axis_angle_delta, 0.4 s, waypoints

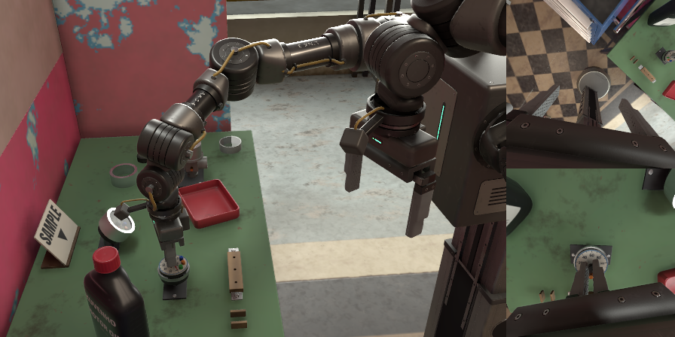R 618 -64 74, 1 0 -100, 13 -99 0, 9. L 328 280 418, 0 0 -100, 34 -94 0, 110. Base. Camera 618 833 862, -17 -82 -54, -98 21 -1

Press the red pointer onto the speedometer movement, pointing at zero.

right position: 0.0 0.0 -1.7; rotation: 0.19 0.95 0.23 0.3; gripper: 0.0
left position: 0.2 0.0 0.0; rotation: 0.69 -0.27 -0.67 0.6
base: 0.0 0.0 0.0
